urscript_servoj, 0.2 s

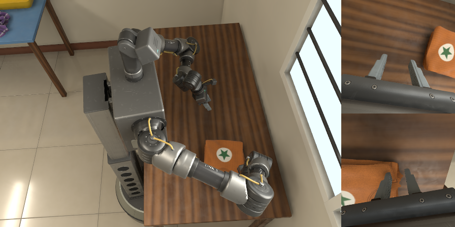R joints 83 40 -122 99 -54 -10 -35, 466 -320 67, 0 0 -100, 4 -100 0, 30. L joints 52 25 -105 138 68 -109 -149, 393 98 187, 42 -16 -89, -22 -97 7, 50. Torso joints 837. Base. Camera 95 -693 1427, 6 53 -85, 98 -18 -4
servoj([1.4555, 0.6997, -2.1369, 1.7347, -0.9476, -0.1807, -0.6143]) # right
rq_move(185) # right
servoj([0.9111, 0.4412, -1.8296, 2.4004, 1.1913, -1.9011, -2.6086]) # left
rq_move(138) # left
set_torso([0.837])
set_base([0.000, 0.000, 0.0000])

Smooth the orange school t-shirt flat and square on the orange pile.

servoj([1.4773, 0.7083, -2.1308, 1.7583, -0.9685, -0.1748, -0.6005]) # right
set_base([0.000, 0.000, -0.0001])
